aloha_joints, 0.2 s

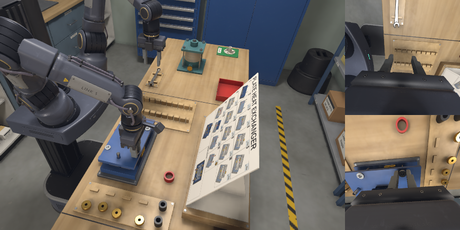R joints 22 26 22 104 -36 56 20, 445 -267 104, 0 0 -100, 0 -100 0, 21. L joints -41 12 -24 111 -16 65 115, 371 155 202, 0 0 -100, 100 0 0, 50. Torso joints 482. Base. Camera 668 -753 756, -15 72 -67, 97 24 4
[-0.707, 0.204, -0.416, 1.945, -0.282, 1.127, 2.004, 0.45, 0.377, 0.453, 0.385, 1.822, -0.634, 0.983, 0.353, 0.19, 0.482, 0.000, 0.000, 0.000]

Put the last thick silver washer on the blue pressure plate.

[-0.707, 0.204, -0.416, 1.945, -0.282, 1.127, 2.004, 0.45, 0.375, 0.464, 0.379, 1.827, -0.643, 0.967, 0.361, 0.00, 0.482, 0.000, 0.000, 0.000]
